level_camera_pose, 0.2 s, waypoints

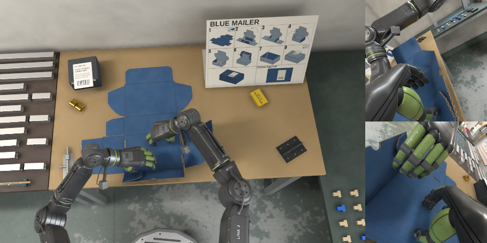R -84 1273 390, 0 100 1, -100 0 -8, 49, tips 16 13 124, 24 77 125, 6 77 125, -10 41 62, -22 40 56. L -148 1239 274, 27 96 -8, -95 25 -20, 55, tips 15 -13 125, 21 -83 125, 4 -83 126, -12 -83 122, -28 -85 109. Base. Camera 1290, 0 94 35, 100 0 0
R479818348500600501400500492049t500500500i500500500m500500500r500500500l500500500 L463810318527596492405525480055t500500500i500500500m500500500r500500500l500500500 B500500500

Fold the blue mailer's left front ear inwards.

R480823347499600500400499492034t500505500m500499500 L463810319527596492405525479056t501502500i500500499
